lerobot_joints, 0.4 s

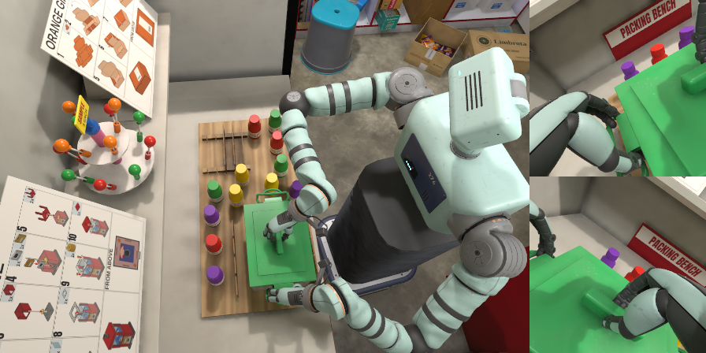R joints 84 31 -69 106 76 -105 137, 499 41 160, 3 24 -97, 99 -14 0, 12, tips 12 28 104, 14 52 105, 4 52 105. L joints 36 34 -12 116 72 -107 76, 517 174 135, -1 -29 -96, -100 4 0, 49, tips 13 -9 104, 18 -71 106, 3 -70 105. Torso joints 236. Base. Camera 617 286 1109, -12 -42 -90, -97 25 1
{"right_j1.pos": 83.8, "right_j2.pos": 31.3, "right_j3.pos": -69.1, "right_j4.pos": 106.4, "right_j5.pos": 75.8, "right_j6.pos": -104.9, "right_j7.pos": 136.5, "right_grip.pos": 15, "right_thumb_x.pos": 11.5, "right_thumb_y.pos": 27.7, "right_thumb_z.pos": 104.1, "right_index_x.pos": 14.0, "right_index_y.pos": 51.9, "right_index_z.pos": 104.7, "right_middle_x.pos": 4.2, "right_middle_y.pos": 52.5, "right_middle_z.pos": 104.6, "left_j1.pos": 35.6, "left_j2.pos": 34.3, "left_j3.pos": -12.0, "left_j4.pos": 115.8, "left_j5.pos": 72.4, "left_j6.pos": -107.4, "left_j7.pos": 75.7, "left_grip.pos": 61, "left_thumb_x.pos": 12.8, "left_thumb_y.pos": -8.9, "left_thumb_z.pos": 104.4, "left_index_x.pos": 17.7, "left_index_y.pos": -71.5, "left_index_z.pos": 105.6, "left_middle_x.pos": 3.3, "left_middle_y.pos": -69.8, "left_middle_z.pos": 105.4, "t1.pos": 236.3, "forward.pos": 0.0, "left.pos": 0.0, "turn_left.pos": 0.0}

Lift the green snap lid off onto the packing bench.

{"right_j1.pos": 83.9, "right_j2.pos": 31.3, "right_j3.pos": -69.1, "right_j4.pos": 106.3, "right_j5.pos": 75.8, "right_j6.pos": -105.0, "right_j7.pos": 136.5, "right_grip.pos": 0, "right_thumb_x.pos": 16.8, "right_thumb_y.pos": 59.1, "right_thumb_z.pos": 88.3, "right_index_x.pos": 16.8, "right_index_y.pos": 32.0, "right_index_z.pos": 95.8, "right_middle_x.pos": 4.5, "right_middle_y.pos": 41.6, "right_middle_z.pos": 99.6, "left_j1.pos": 34.6, "left_j2.pos": 33.9, "left_j3.pos": -12.2, "left_j4.pos": 115.4, "left_j5.pos": 71.1, "left_j6.pos": -106.0, "left_j7.pos": 74.4, "left_grip.pos": 33, "left_thumb_x.pos": 13.8, "left_thumb_y.pos": -22.1, "left_thumb_z.pos": 103.3, "left_index_x.pos": 17.7, "left_index_y.pos": -63.4, "left_index_z.pos": 104.6, "left_middle_x.pos": 3.3, "left_middle_y.pos": -65.7, "left_middle_z.pos": 104.4, "t1.pos": 236.3, "forward.pos": 0.0, "left.pos": 0.0, "turn_left.pos": 0.0}
